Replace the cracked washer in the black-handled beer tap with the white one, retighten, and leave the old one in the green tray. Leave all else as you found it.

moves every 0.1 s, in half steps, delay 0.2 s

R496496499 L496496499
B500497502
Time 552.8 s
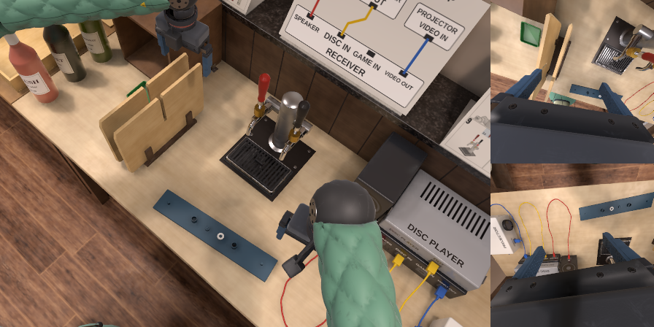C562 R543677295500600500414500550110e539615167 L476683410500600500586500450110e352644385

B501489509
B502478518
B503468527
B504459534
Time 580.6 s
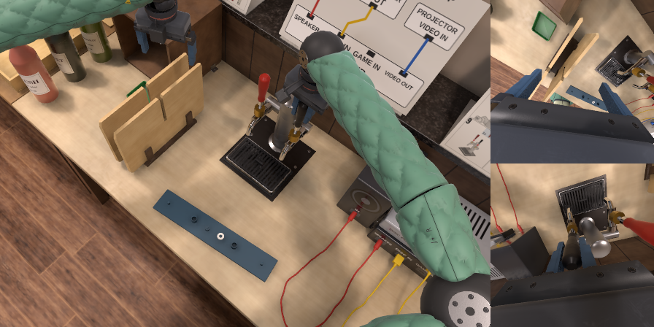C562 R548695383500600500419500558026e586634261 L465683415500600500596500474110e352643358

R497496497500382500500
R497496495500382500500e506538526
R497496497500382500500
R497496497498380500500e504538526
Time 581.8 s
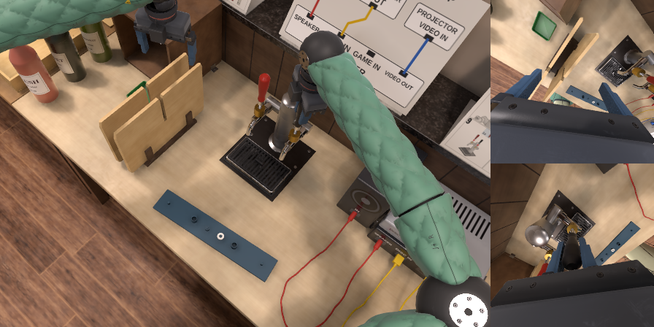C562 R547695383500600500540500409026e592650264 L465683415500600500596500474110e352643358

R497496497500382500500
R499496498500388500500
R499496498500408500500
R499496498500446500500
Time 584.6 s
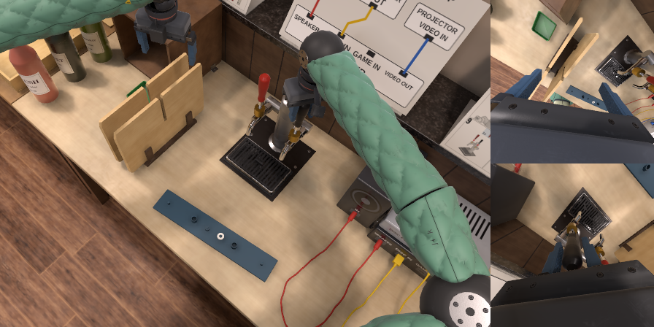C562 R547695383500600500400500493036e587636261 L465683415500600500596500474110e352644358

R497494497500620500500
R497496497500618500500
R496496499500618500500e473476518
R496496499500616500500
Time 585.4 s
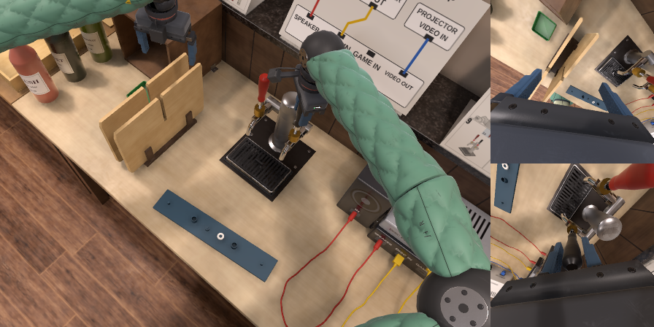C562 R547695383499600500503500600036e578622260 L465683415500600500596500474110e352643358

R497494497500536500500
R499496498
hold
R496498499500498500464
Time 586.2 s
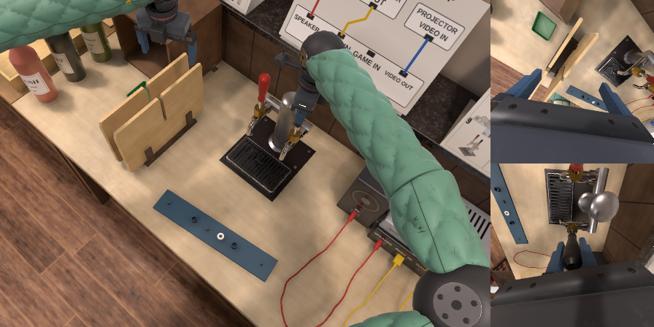C562 R548695383500600500539500592027e576618259 L465683415500600500596500474110e352643358

R497494497500464500500e525550525
R497494497500418500500e537570526
R499494498500390500500
R497494497500382500500
R497494497500384500500e517546525
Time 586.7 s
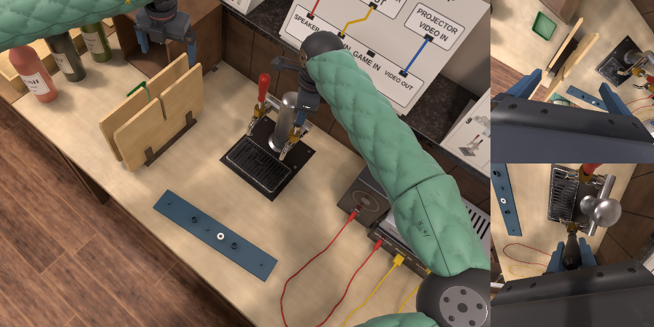C562 R548695383500600500514500599027e580625260 L465683415500600500596500474110e352643358

R497494497500388500500
R497494497500388500500e504528524
R497494497500386500500
R497494497500382500500
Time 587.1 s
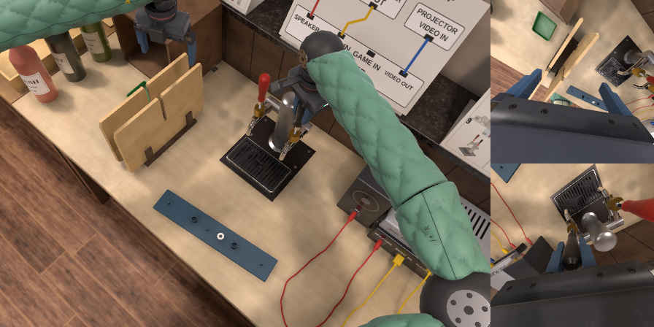C562 R548695383500600500438500578027e585632261 L465683415500600500596500474110e352643358

R497494497500382500500e508540525
R497492497500380500500
R497492495500380500500
R497492495500382500500e506536524
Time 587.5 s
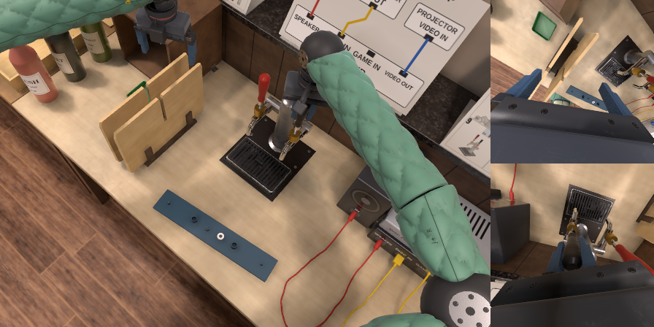C562 R547695383500600500400500497027e588638261 L465683415500600500596500474110e352643358

R497492497500384500500e506538526
R497492497500382500500e504536528
R497492497500382500500e502534525
R499492498500382500500
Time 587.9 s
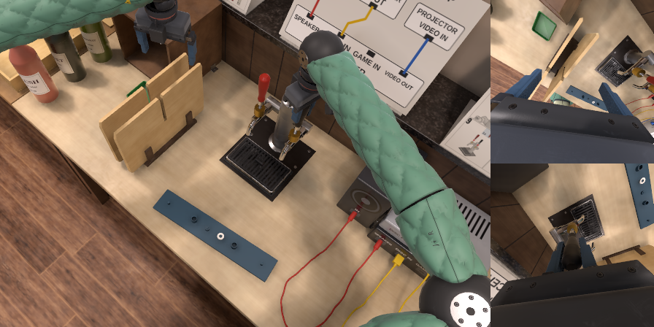C562 R547695383500600500435500424027e590644262 L465683415500600500596500474110e352643358

R499492498500384500500
R499492498500382500500e498526524
R499492498500384500500e500530525
R499492498500382500500e498528526
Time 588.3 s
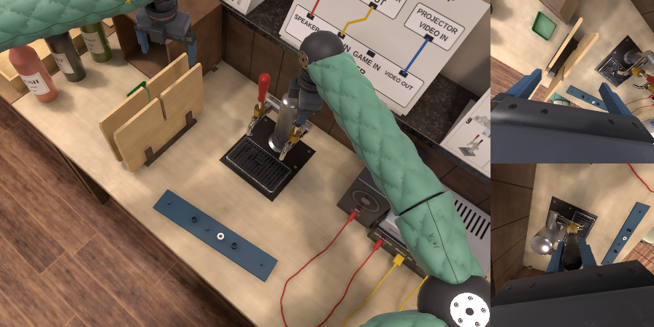C562 R547695383500600500503500400027e591647263 L465683415500600500596500474110e352643358

R497492497500382500500e496524526
R497492497500382500500e496526524
R497492497500382500500e496524524
R497488497500410500500
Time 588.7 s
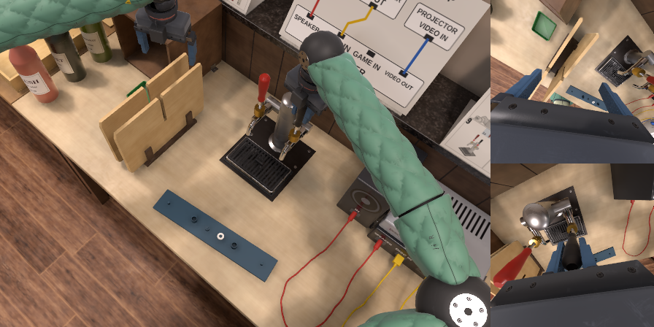C562 R547695383500600500576500435027e593651264 L465683415500600500596500474110e352643358

R496488499498456500500e489500520
R498490500e487494518
Re490498516
R497496497
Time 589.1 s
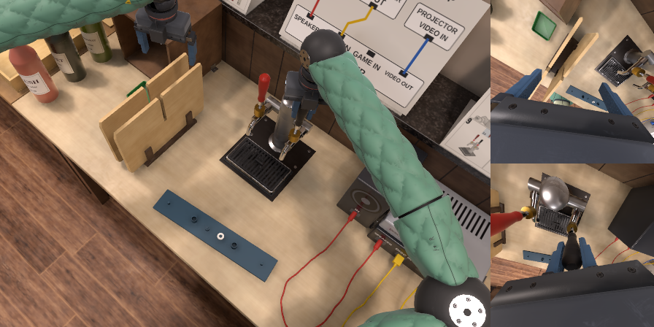C562 R548693383500600500600500490027e593652265 L466683415500600500596500474110e352643358

hold
L497496497500500500460
R497482497e488492514 L497496497500500500460
R497460495e482468508 L497496497500500500460
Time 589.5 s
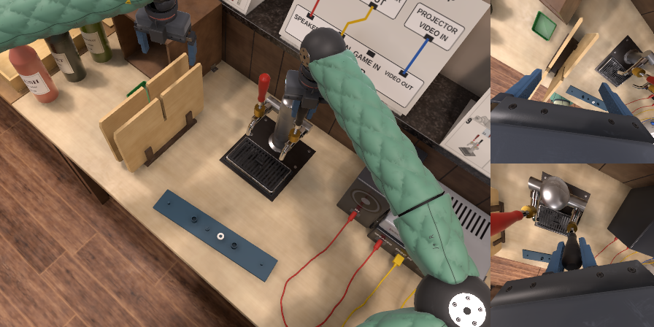C562 R547693383500600500600500490027e593652265 L465683415500600500596500474110e352643358

R492446482e479446495 L511500488500504500460
R489446462e484444480 L533504475500508500474
R486450439e500464465 L563510460500514500500
R487454419e511478453 L585512449500520500500
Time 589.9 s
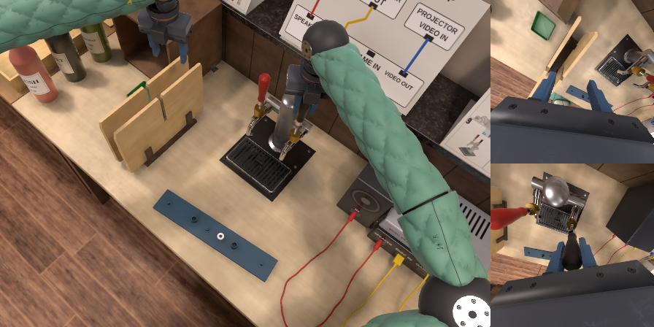C562 R547686381500600500599500490027e591645263 L467683414500600500596500472049e353643358

R494458406e513470437 L596516443500522500500
R507460397e518476426 L599518440500522498500
R521464396e529500425 L595516441500522498500
R539472400 L595518441500524500500
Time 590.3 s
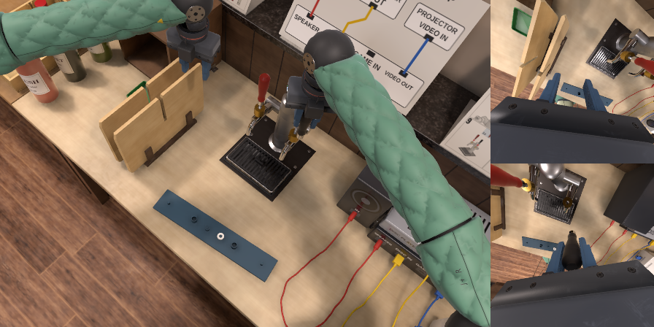C562 R546678364500600500599500490027e593637249 L485686404499600500591501460044e365644359

R555478410 L594516443500524500500
R566486417 L596518443500522498500
R572486417 L599518448500522498500e604522488
R572486417 L600522452500522500500e609524483
